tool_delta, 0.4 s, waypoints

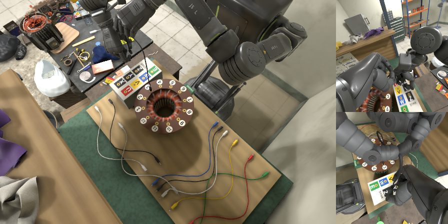R -168 565 489, 41 89 23, -5 27 -96, 13, tips 17 27 107, 17 67 108, 7 43 74, -10 40 66, -21 39 59. L -157 436 471, -37 91 17, 73 17 66, 0, tips 18 -42 106, 19 -51 107, 7 -45 63, -10 -43 56, -22 -42 51. Base. Camera 832, -2 93 37, 100 2 0

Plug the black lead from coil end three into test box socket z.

R500497498500500500499t500500500i500500500m500500500r500500500l500501499 L500500500500500501500t502485490i503514490m500500501r500500500l501501501 B500499500
